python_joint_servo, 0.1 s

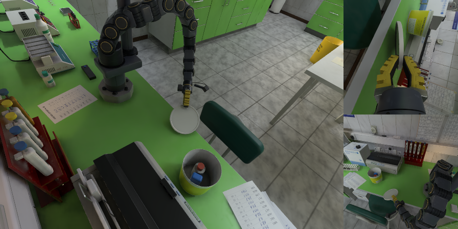R joints -54 24 -17 25 135 -22 77, 306 194 72, 69 -63 -36, 27 -25 93, 4. Camera 652 -254 644, -44 47 -76, 62 78 12
arm.servo_j([-0.939, 0.411, -0.303, 0.437, 2.358, -0.376, 1.350])
arm.gripper.move(0.004)

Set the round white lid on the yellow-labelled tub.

arm.servo_j([-0.912, 0.400, -0.312, 0.440, 2.316, -0.424, 1.339])
arm.gripper.move(0.000)
